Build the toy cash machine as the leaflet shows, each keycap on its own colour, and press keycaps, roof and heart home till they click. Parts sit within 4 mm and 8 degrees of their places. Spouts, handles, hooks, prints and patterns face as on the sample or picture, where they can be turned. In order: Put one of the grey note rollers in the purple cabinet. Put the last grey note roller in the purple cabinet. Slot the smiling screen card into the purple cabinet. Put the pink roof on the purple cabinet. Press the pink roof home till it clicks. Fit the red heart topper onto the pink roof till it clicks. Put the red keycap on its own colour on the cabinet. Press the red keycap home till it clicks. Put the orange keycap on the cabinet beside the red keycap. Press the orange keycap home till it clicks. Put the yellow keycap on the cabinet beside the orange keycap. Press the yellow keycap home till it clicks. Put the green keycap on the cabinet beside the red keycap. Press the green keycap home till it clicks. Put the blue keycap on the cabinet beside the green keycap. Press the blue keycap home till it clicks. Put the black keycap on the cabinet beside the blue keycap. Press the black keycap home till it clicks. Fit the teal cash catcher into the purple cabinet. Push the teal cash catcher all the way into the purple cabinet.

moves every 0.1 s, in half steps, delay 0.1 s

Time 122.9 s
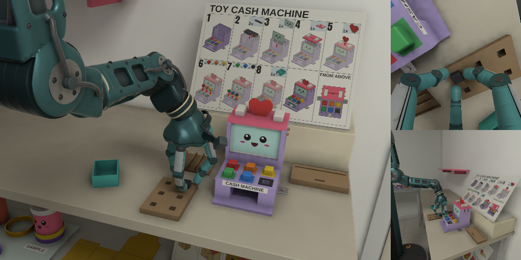C524 R495607424500600500402500478028t500478653i519511652m481511653e451533362

hold
Rt500506500i496498500m505497500
Rt500503499i498499499m503498499
Rt500507496i491495495m510494494
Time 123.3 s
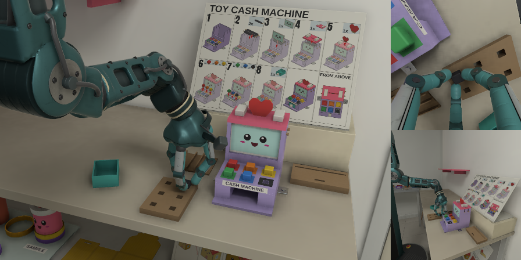C524 R495607424500600500402500478020t500483654i517510653m484509654e451533362

Rt500512493i485492491m515491490
Rt500514493i484491491m517490490
Rt500513494
Rm516491491
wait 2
R500482500
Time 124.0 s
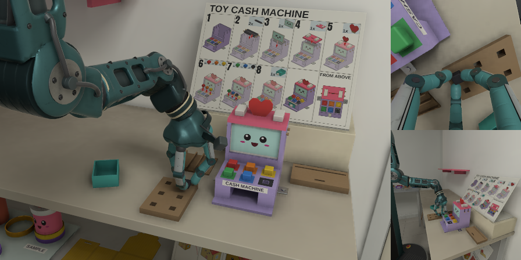C524 R495607424500600500402500478017t500484652i515509651m486508652e451533362

R504462500
R520440496502500502500
R541426490506500501500
R565424485508500503500
